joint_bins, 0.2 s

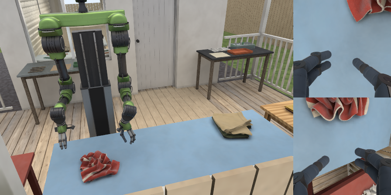R joints 7 -21 113 -1 -103 -7, 376 -250 946, 50 0 -87, 87 0 50, 50, tips 0 -34 146, 12 33 147, -12 32 147. L joints -3 -7 99 22 -106 45, 424 175 927, 27 8 -96, -72 -64 -26, 42, tips 0 29 146, 12 -29 147, -12 -29 147. Torso joints 820. Base. Camera 1599 47 1857, -87 20 -45, 24 97 -4

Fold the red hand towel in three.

128 128 128 128 128 128 101 128 128 128 128 128 128 128 128 128 124 137 114 140 136 148 80 128 128 128 128 129 128 128 129 128 128 128 128 128
